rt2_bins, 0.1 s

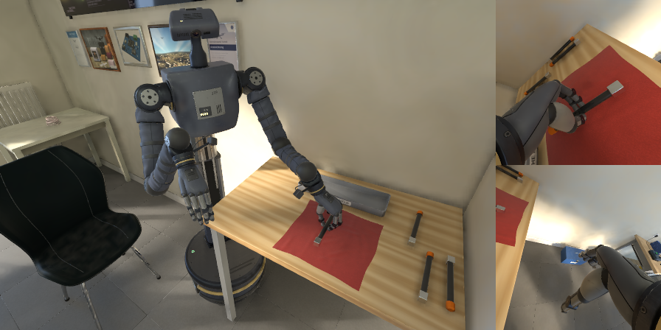R 500 -185 229, 0 0 -100, 100 0 0, 96, tips 15 -12 123, 21 106 124, 4 106 125, -13 107 122, -28 104 102. L 622 228 46, -1 0 -100, -89 -45 1, 10, tips 15 -33 124, 23 -59 125, 6 -59 125, -10 -42 56, -22 -42 51. Base. Camera 1103 -306 734, -77 36 -52, 46 89 -6

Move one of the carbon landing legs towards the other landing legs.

0 128 128 128 128 128 128 0 128 128 128 128 128 128 128 128 128 128 128 128 128 128 128 128 128 128 128 128 128 255 128 128 128 128 128 128 128 128 128 128 128 128 128 128 128 128 128 128
